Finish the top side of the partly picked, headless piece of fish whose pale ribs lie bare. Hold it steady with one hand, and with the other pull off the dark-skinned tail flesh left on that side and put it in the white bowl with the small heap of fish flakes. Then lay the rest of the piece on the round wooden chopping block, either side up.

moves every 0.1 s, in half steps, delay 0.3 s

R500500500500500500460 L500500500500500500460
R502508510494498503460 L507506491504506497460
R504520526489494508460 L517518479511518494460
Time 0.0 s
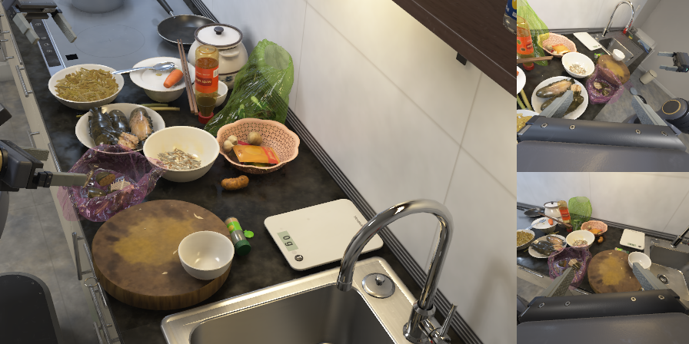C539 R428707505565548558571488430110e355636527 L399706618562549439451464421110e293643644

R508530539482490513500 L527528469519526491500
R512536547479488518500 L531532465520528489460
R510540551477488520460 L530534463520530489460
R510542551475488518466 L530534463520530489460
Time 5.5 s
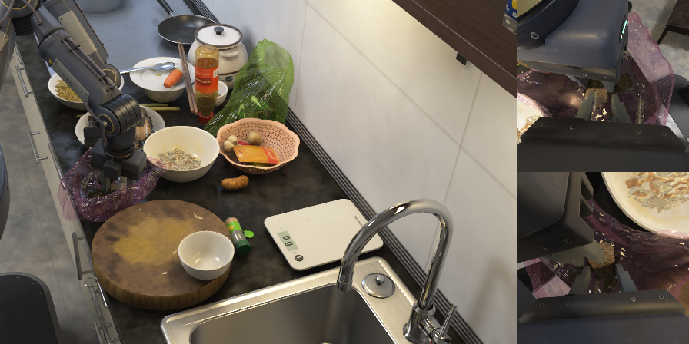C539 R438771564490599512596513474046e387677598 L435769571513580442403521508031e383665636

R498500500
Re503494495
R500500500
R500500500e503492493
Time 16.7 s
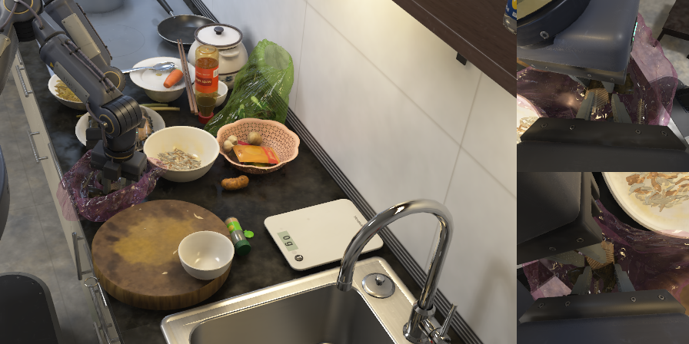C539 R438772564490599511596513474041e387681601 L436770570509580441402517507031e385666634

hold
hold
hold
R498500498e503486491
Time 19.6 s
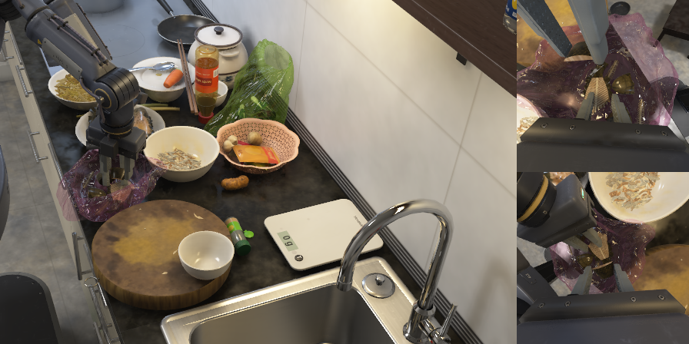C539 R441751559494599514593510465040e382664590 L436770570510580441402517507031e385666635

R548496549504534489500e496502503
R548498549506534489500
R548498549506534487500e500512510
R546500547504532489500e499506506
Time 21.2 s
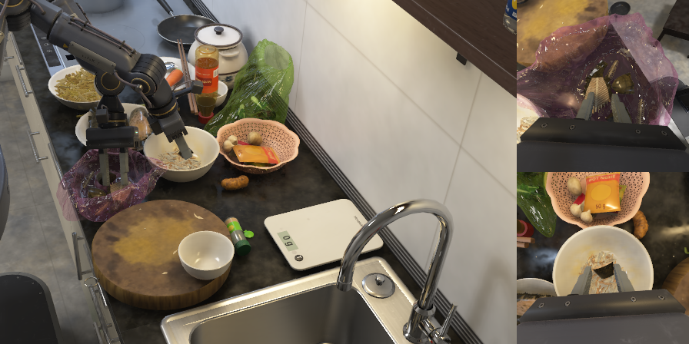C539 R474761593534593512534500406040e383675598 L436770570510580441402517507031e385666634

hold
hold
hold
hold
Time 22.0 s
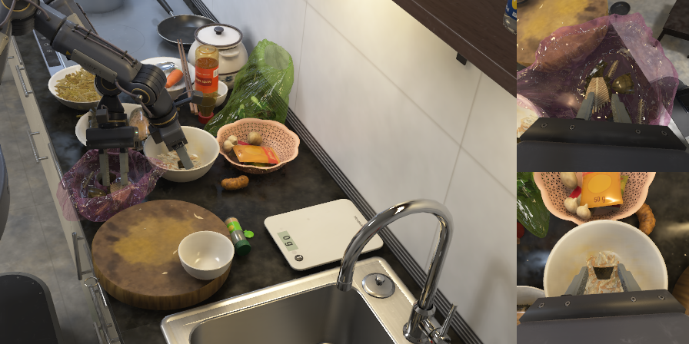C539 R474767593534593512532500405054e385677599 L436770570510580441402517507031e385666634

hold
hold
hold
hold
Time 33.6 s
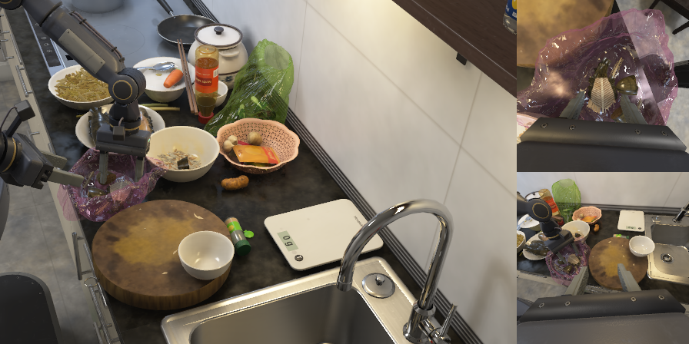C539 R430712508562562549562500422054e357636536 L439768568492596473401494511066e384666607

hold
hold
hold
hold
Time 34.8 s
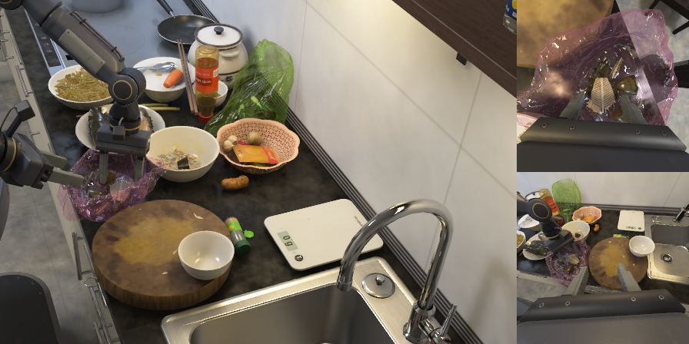C539 R430712508562562549562500422054e357636536 L439768568492596473401494511066e384666607

hold
hold
hold
hold
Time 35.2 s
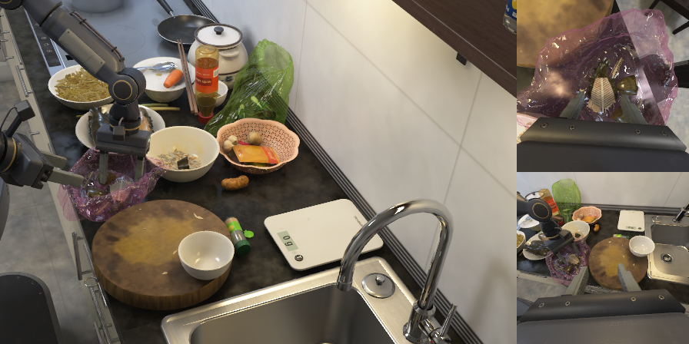C539 R430712508562562549562500422054e357636536 L439768568492596473401494511066e384666607

hold
hold
hold
hold
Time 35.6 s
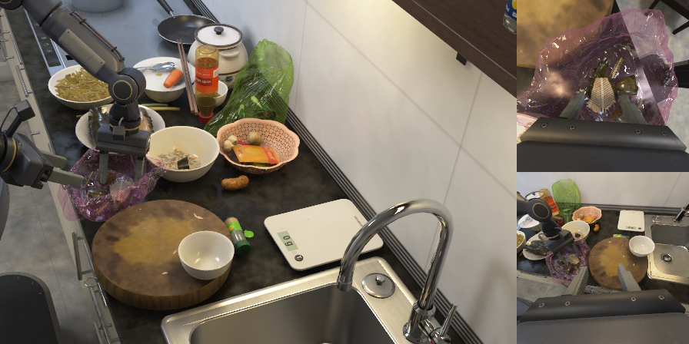C539 R430712508562562549562500422054e357636536 L439768568492596473401494511066e384666607

hold
hold
hold
hold
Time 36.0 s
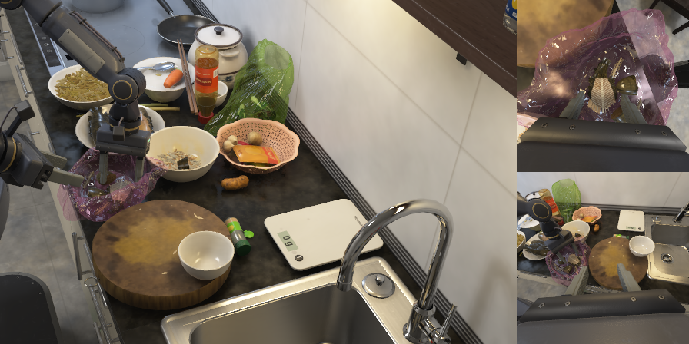C539 R430712508562562549562500422054e357636536 L439768568492596473401494511066e384666607

hold
hold
hold
hold
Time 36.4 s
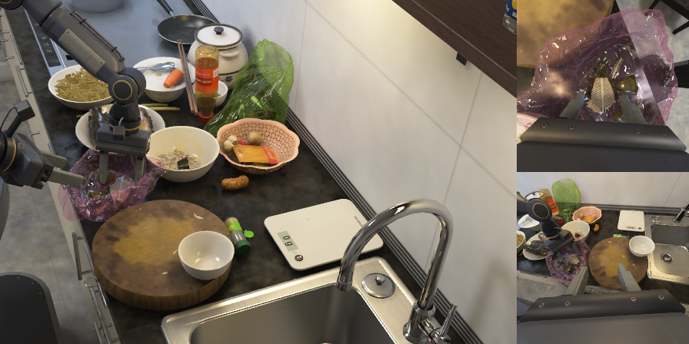C539 R430712508562562549562500422054e357636536 L439768568492596473401494511066e384666607

hold
hold
hold
hold
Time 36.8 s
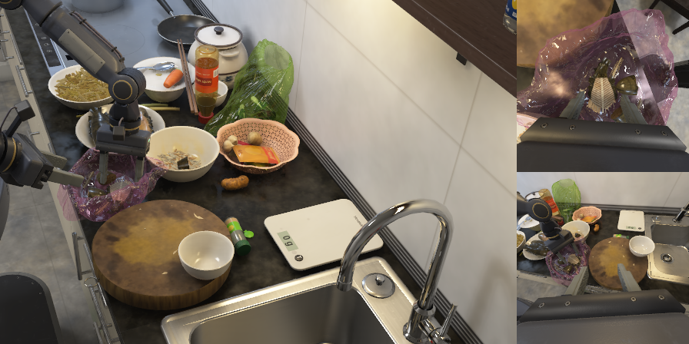C539 R430712508562562549562500422054e357636536 L439768568492596473401494511066e384666607

hold
hold
hold
L498508500500502498500
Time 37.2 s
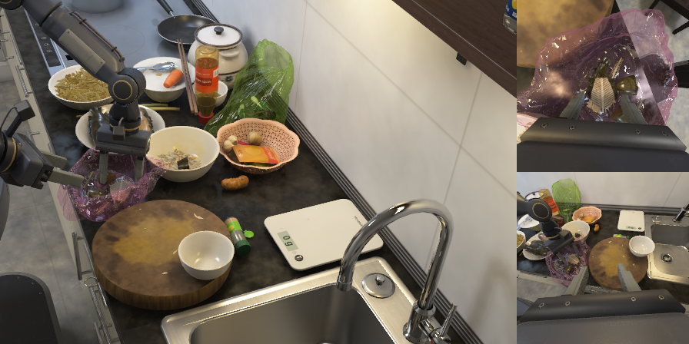C539 R430712508562562549562500422054e357636536 L439768568492596473401494511066e384666607

L498516500499504496500
L498518500
L498514500
L498508500
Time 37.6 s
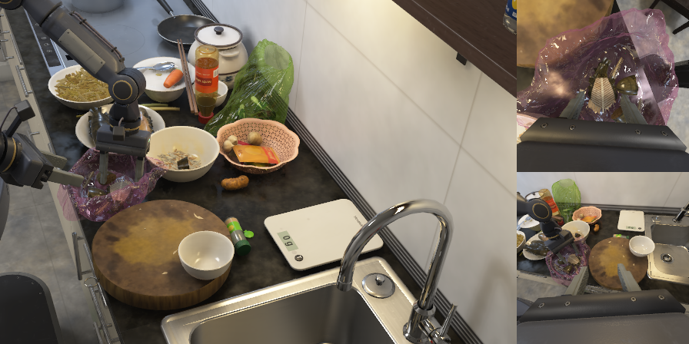C539 R430711508562562549562500422054e357636536 L439769568492596473401495511066e384666607

hold
hold
L498498500500500500497
L498498500500500500496
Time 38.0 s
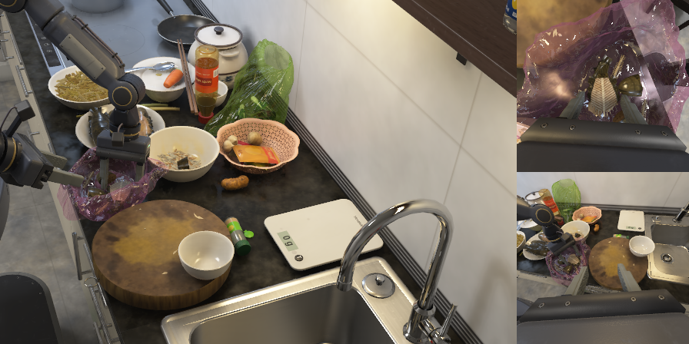C539 R430712508562562549562500422054e357636536 L439772568493596473401496512066e385668606

hold
hold
hold
L496498501500500500497
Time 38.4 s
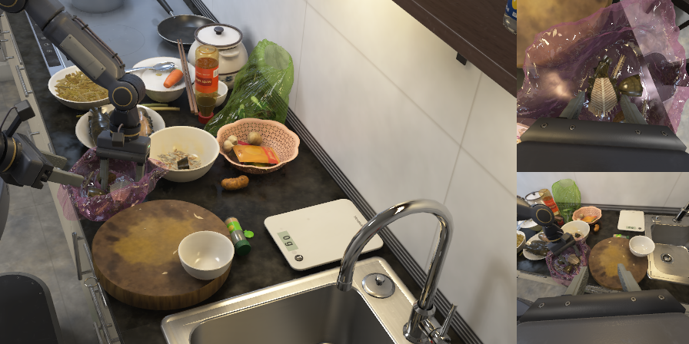C539 R430712508562562549562500422054e357636536 L439772568493596473401496512066e385668606

hold
L498498500500500500497
hold
L498500502500500500497
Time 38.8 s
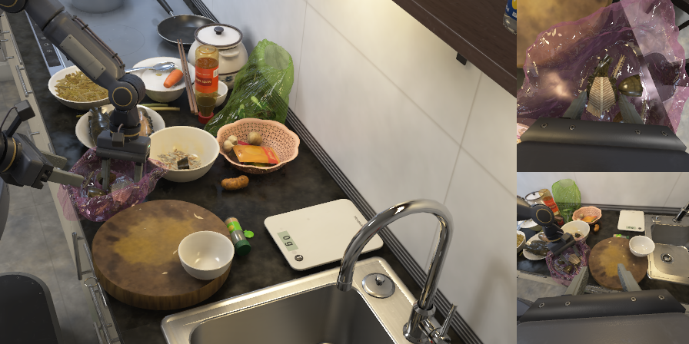C539 R430712508562562549562500422054e357636536 L439772568493596473401496512059e385668606

hold
hold
hold
hold
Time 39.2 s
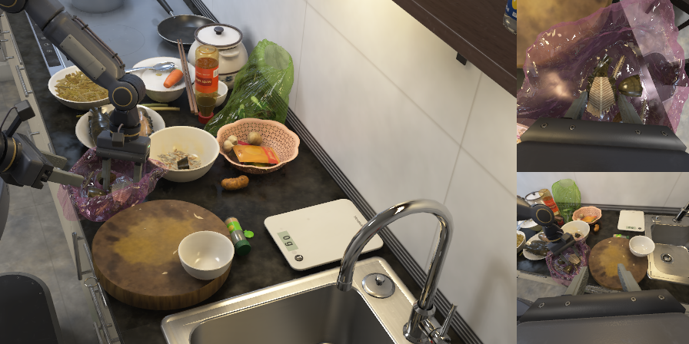C539 R430711508562562549562500422054e357636536 L439772568492596473401496512056e385668606

hold
hold
hold
hold
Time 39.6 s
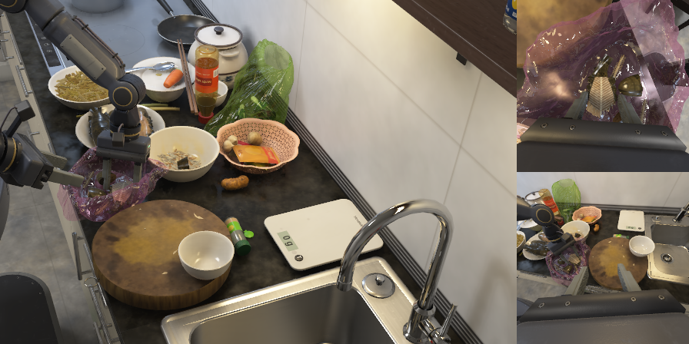C539 R430712508562562549562500422054e357636536 L439772568492596473401496512055e385668606

hold
hold
hold
hold
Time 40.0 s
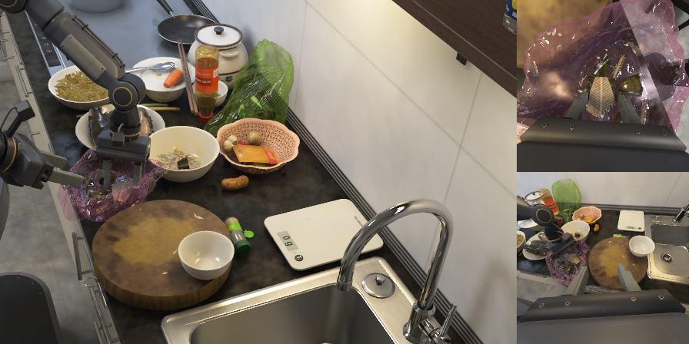C539 R430712508562562549562500422054e357636536 L439772568492596473401496512055e385668606

hold
hold
hold
hold
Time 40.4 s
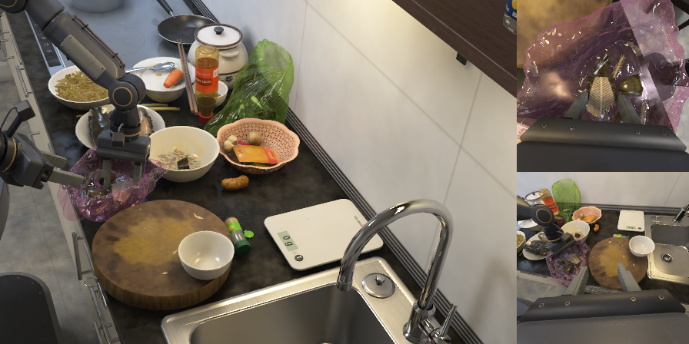C539 R430712508562562549562500422054e357636536 L439772568492596473401496512055e385668606

hold
hold
hold
hold
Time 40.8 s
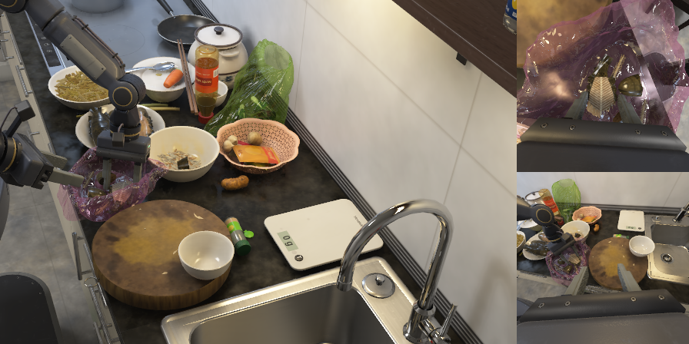C539 R430712508562562549562500422054e357636536 L439772568492596473401496512055e385668606

hold
hold
hold
hold
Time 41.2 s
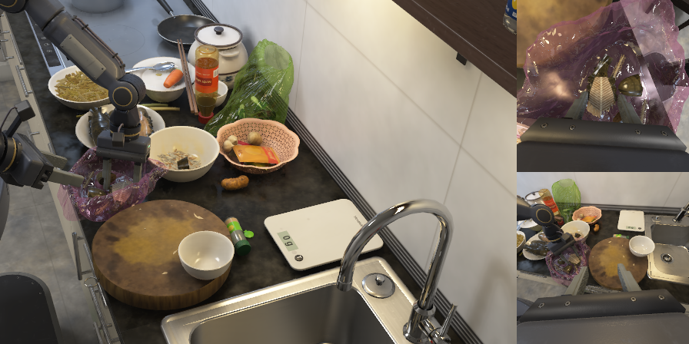C539 R430712508562562549562500422054e357636536 L439772568492596473401496512055e385668606

hold
hold
hold
hold
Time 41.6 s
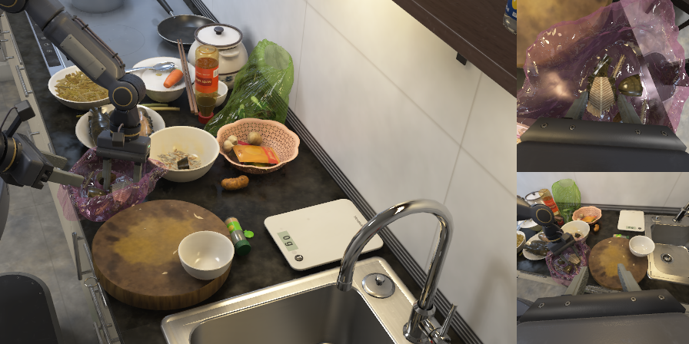C539 R430712508562562549562500422054e357636536 L439772568492596473401496512055e385668606

hold
hold
hold
hold
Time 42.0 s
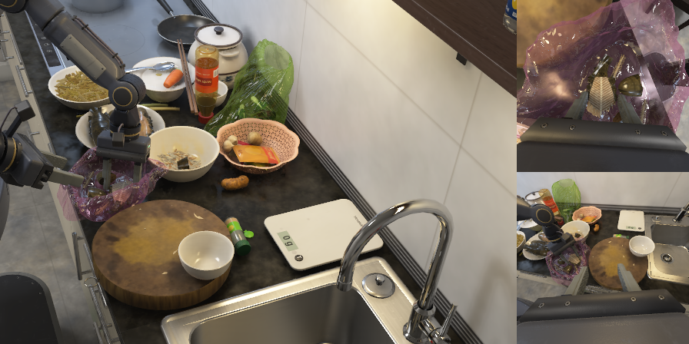C539 R430712508562562549562500422054e357636536 L439772568492596473401496512055e385668606

hold
hold
hold
hold
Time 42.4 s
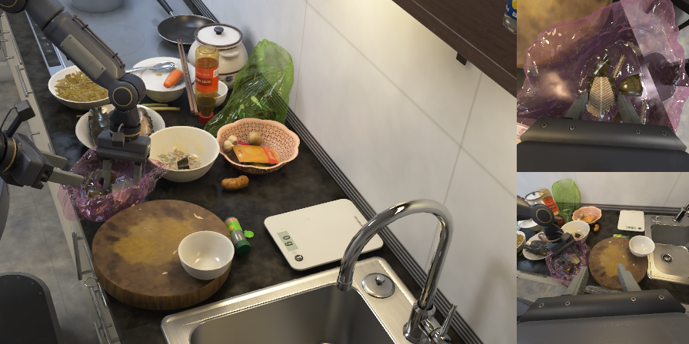C539 R430712508562562549562500422054e357636536 L439772568492596473401496512055e385668606

hold
hold
hold
hold
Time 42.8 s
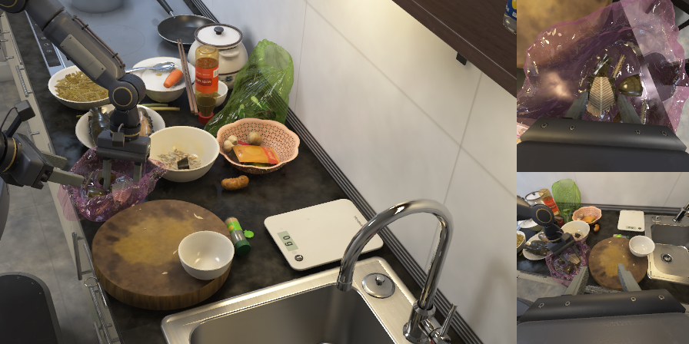C539 R430712508562562549562500422054e357636536 L439772568492596473401496512055e385668606

hold
hold
hold
hold
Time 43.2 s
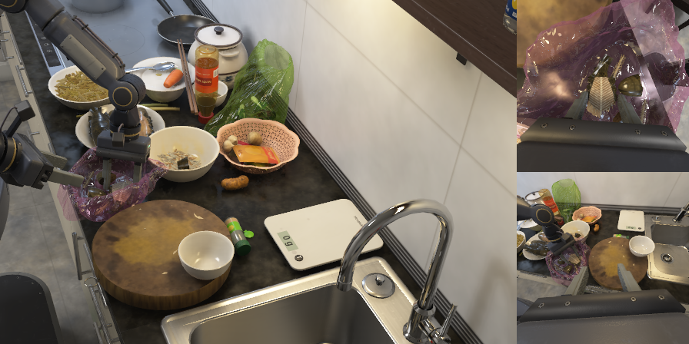C539 R430712508562562549562500422054e357636536 L439772568492596473401496512055e385668606

hold
hold
hold
hold
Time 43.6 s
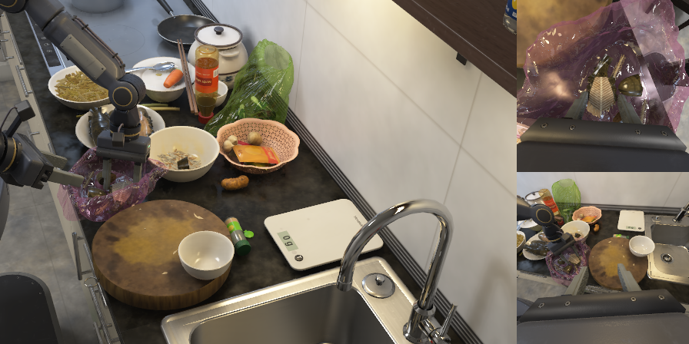C539 R430712508562562549562500422054e357636536 L439772568492596473401496512055e385668606

hold
hold
hold
hold
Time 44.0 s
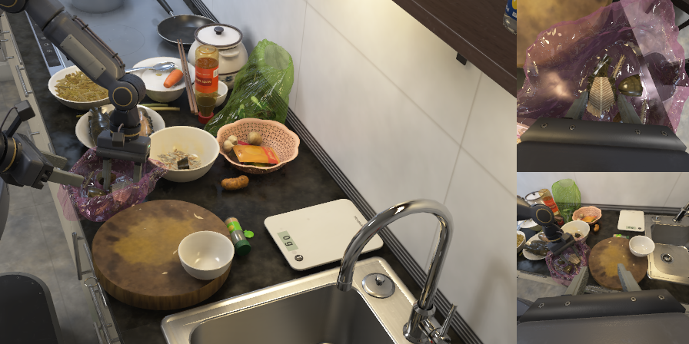C539 R430712508562562549562500422054e357636536 L439772568492596473401496512055e385668606

hold
hold
hold
hold
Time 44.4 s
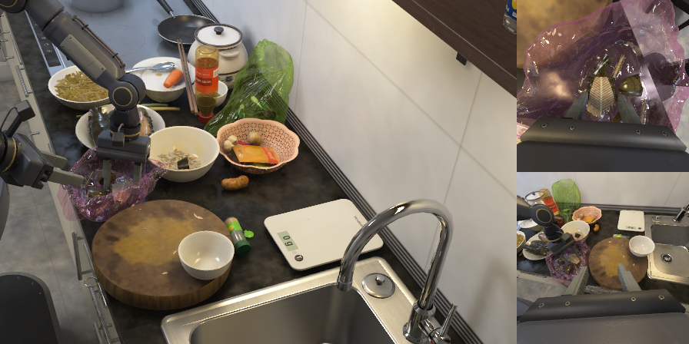C539 R430712508562562549562500422054e357636536 L439772568492596473401496512055e385668606

hold
hold
hold
hold
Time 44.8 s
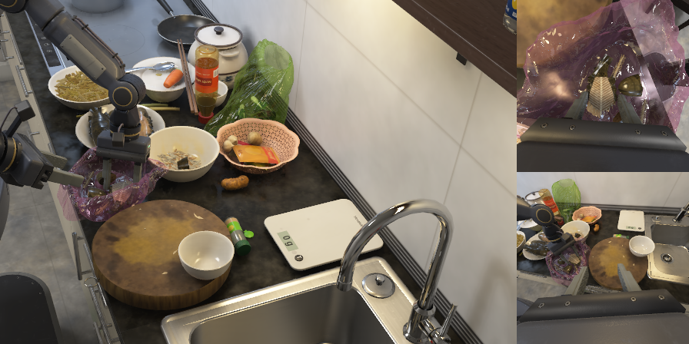C539 R430712508562562549562500422054e357636536 L439772568492596473401496512055e385668606

hold
hold
hold
hold
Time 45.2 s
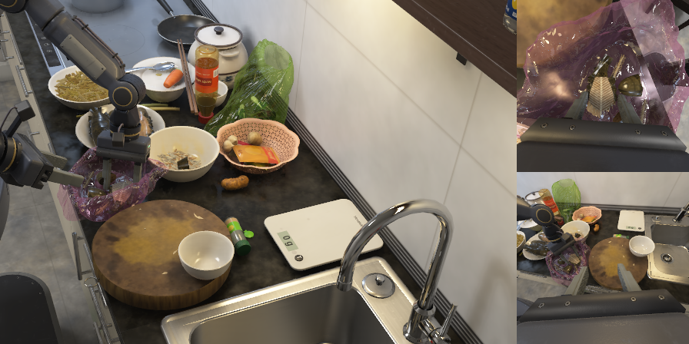C539 R430712508562562549562500422054e357636536 L439772568492596473401496512055e385668606

hold
hold
hold
hold
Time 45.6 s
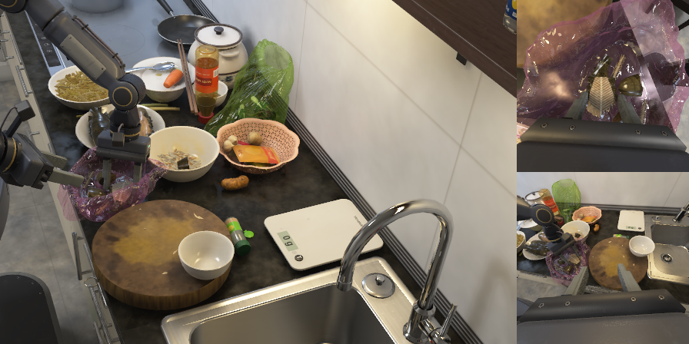C539 R430712508562562549562500422054e357636536 L439772568492596473401496512055e385668606

hold
hold
hold
hold
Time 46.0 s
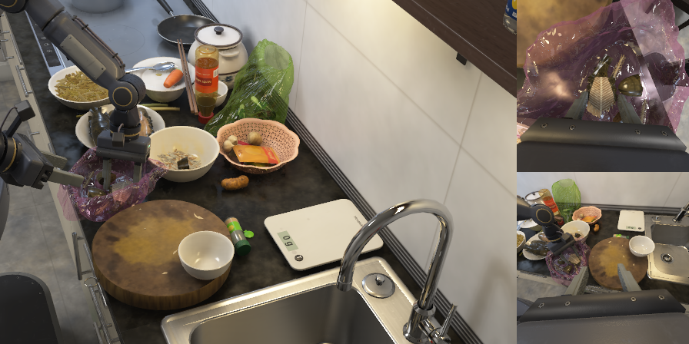C539 R430712508562562549562500422054e357636536 L439772568492596473401496512055e385668606

hold
hold
hold
hold
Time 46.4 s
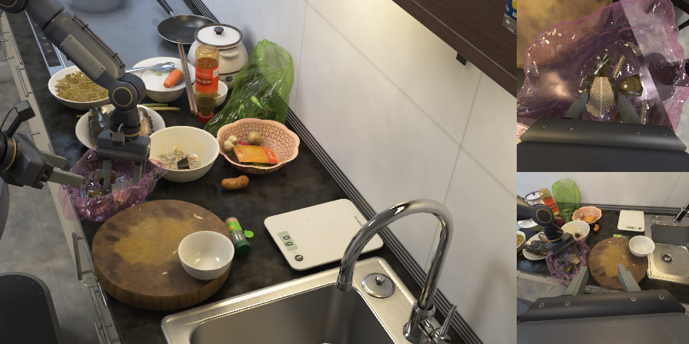C539 R430712508562562549562500422054e357636536 L439772568492596473401496512055e385668606

hold
hold
hold
hold
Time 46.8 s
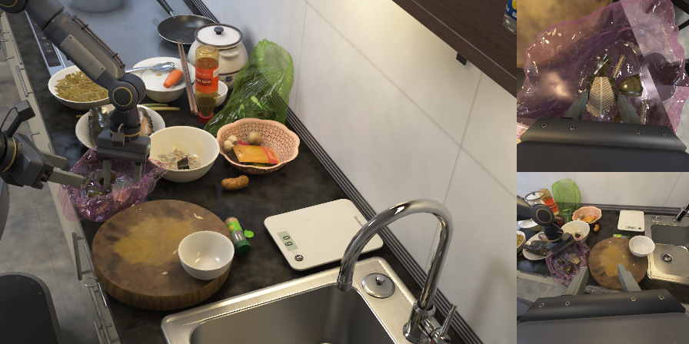C539 R430712508562562549562500422054e357636536 L439772568492596473401496512055e385668606

hold
hold
hold
hold
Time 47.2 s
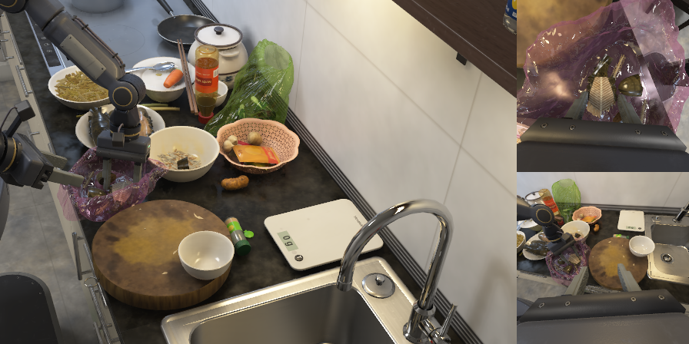C539 R430712508562562549562500422054e357636536 L439772568492596473401496512055e385668606

hold
hold
hold
hold
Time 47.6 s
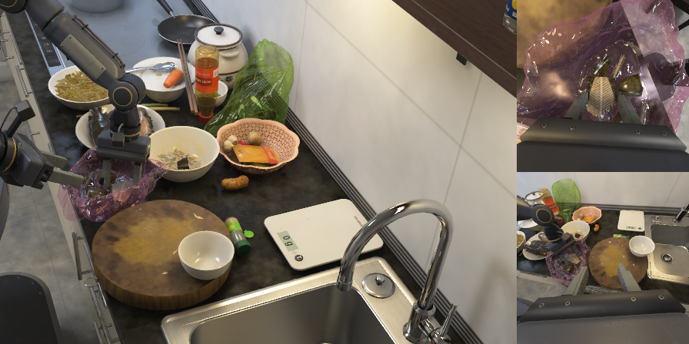C539 R430712508562562549562500422054e357636536 L439772568492596473401496512055e385668606

hold
hold
hold
hold
